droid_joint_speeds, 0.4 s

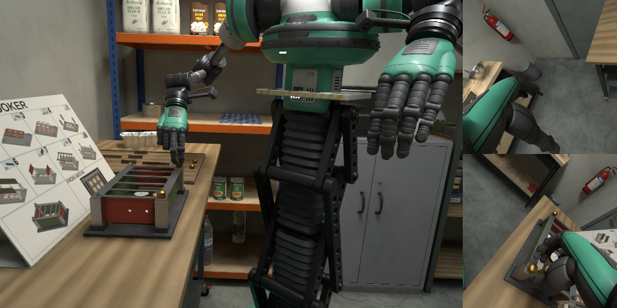R joints -23 52 -9 128 47 -50 -11, 315 -200 972, 1 -1 -100, 73 68 0, 28, tips 15 25 124, 24 68 126, 7 68 125, -10 40 66, -21 39 59. L joints -13 48 15 130 42 -79 20, 392 336 1114, 0 1 -100, -100 1 0, 96, tips 15 12 123, 21 -106 124, 4 -106 125, -13 -107 122, -28 -104 102. Torso joints 462. Base. Camera 852 445 1191, -74 -63 -24, -66 75 3

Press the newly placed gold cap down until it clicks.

[0.27, -0.11, -0.16, -0.07, -0.04, -0.14, 0.03, 0.71, 0.000, 0.000, 0.000, 0.000, 0.000, 0.000, 0.000, 0.000, 0.000, 0.000, 0.000, 0.000, 0.000, 0.000, 0.000, 0.00, 0.00, 0.00, 0.00, 0.00, 0.00, 0.00, 0.00, 0.000, 0.000, 0.000, 0.000, 0.000, 0.000, 0.000, 0.000, 0.000, 0.000, 0.000, 0.000, 0.000, 0.000, 0.000, 0.001, 0.000, 0.000, 0.000]
